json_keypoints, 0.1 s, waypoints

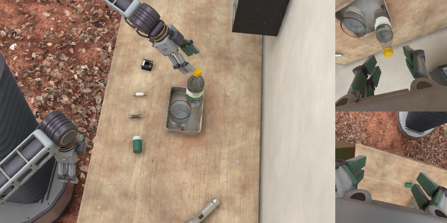R 534 -243 239, 0 0 -100, 0 100 0, 112. L 849 167 261, 65 -7 -76, 11 99 0, 66. Camera 871 -737 1528, -5 48 -88, 99 12 1
{"right": {"points": [533.9, -242.8, 359.3, 533.6, -308.7, 239.3, 533.7, -176.8, 239.3]}, "left": {"points": [771.0, 176.0, 351.8, 853.8, 210.3, 261.1, 844.0, 124.5, 260.9]}}

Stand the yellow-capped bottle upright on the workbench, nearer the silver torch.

{"right": {"points": [533.4, -242.1, 359.7, 533.2, -308.1, 239.6, 533.3, -176.1, 239.7]}, "left": {"points": [777.0, 172.6, 352.1, 861.1, 206.7, 262.4, 851.2, 121.0, 262.1]}}
